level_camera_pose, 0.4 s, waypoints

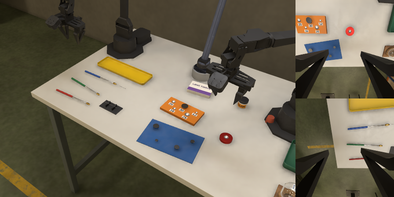R -337 641 1174, -6 100 5, 81 8 -58, 66. L 264 612 734, 1 100 3, 77 1 -64, 66. Camera 842, 1 64 76, 100 -1 0
R416660544494600505581508442066 L566653434501600503577501436066

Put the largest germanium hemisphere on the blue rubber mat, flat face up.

L565653435501600503577501437066
